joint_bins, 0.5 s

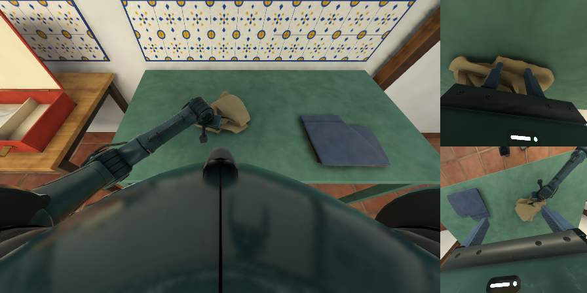R joints 152 22 -121 83 -35 98 -131, 401 -111 1331, 0 0 -100, 0 100 0, 110. L joints 41 14 -57 82 27 -75 34, 543 41 831, 41 -12 -91, 31 95 1, 46. Torso joints 454. Base. Head 0 58. Camera 98 0 1367, 53 0 -85, 0 -100 0

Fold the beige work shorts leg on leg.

128 128 128 128 128 128 128 255 129 123 127 115 128 136 125 106 128 128 128 128 128 128
